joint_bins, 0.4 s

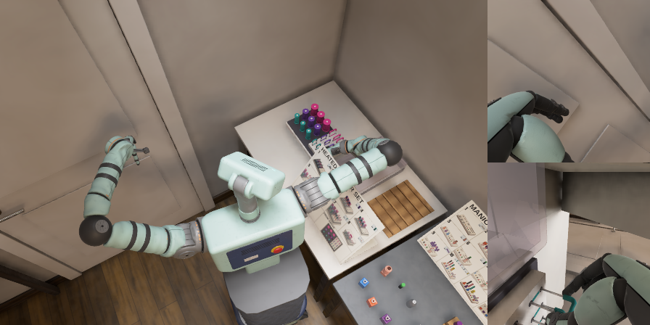R joints 27 104 -74 99 4 53 -32, 359 -448 93, 74 14 -66, -17 98 1, 13, tips 14 22 105, 13 59 105, 5 36 58. L joints 5 135 12 112 131 -58 50, 441 330 414, 0 0 -100, -100 0 0, 81, tips 13 10 103, 18 -89 104, 3 -90 105. Torso joints 276. Base. Camera -431 72 1617, 49 -9 -87, -32 -95 -8

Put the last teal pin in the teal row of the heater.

127 124 128 125 128 128 125 36 128 124 129 127 132 129 128 128 128 128 128 128 128 128 128 128 255 128 128 128 128 128 128 128 128 128 128 128 128 128
